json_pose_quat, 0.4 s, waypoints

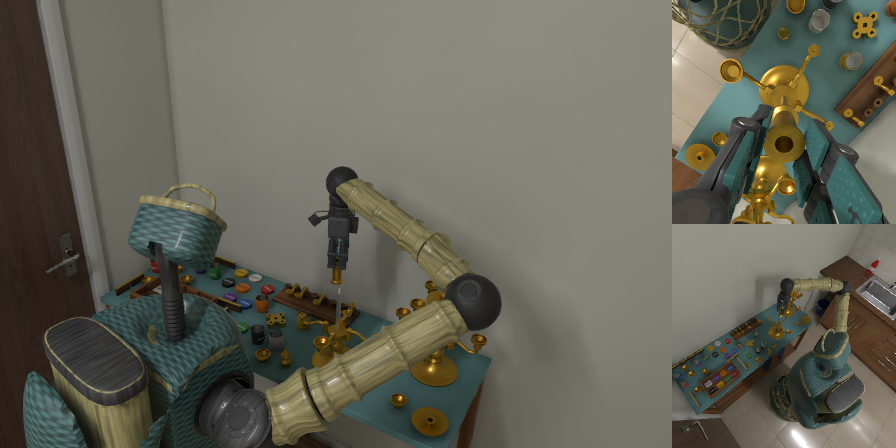R 565 -17 373, -1 1 -100, 84 54 0, 31. Camera -463 -869 1174, 68 57 -46, 66 -75 4
{"arm": {"position": [0.565, -0.017, 0.373], "rotation": [0.004, -0.478, -0.878, -0.002], "gripper": 0.031}}

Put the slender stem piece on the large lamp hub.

{"arm": {"position": [0.573, -0.024, 0.250], "rotation": [0.002, -0.478, -0.878, -0.002], "gripper": 0.000}}
